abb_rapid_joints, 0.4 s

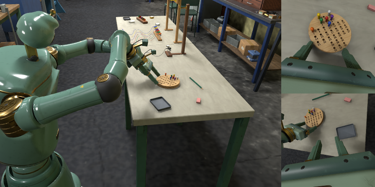R joints 121 4 -82 86 -136 95 41, 589 104 176, 54 28 -79, 30 -94 -13, 40. L joints 95 56 -78 94 85 -63 -138, 696 290 25, 64 -20 -74, -30 -95 1, 88. Torso joints 183. Camera 440 -886 668, 11 84 -53, 99 -13 1
T_ROB_R: MoveAbsJ [121.0,3.7,-81.7,85.8,-135.6,94.8,40.9], vmax, fine, tool0;
T_ROB_R: g_MoveTo 40.1;
T_ROB_L: MoveAbsJ [95.4,55.6,-78.5,93.6,85.2,-63.1,-138.0], vmax, fine, tool0;
T_ROB_L: g_MoveTo 87.8;
Set_torso [183.0];

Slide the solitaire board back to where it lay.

T_ROB_R: MoveAbsJ [121.0,3.7,-81.6,85.9,-135.6,94.8,40.9], vmax, fine, tool0;
T_ROB_L: MoveAbsJ [98.8,53.2,-79.0,90.6,91.6,-70.9,-137.3], vmax, fine, tool0;
T_ROB_L: g_MoveTo 90.9;
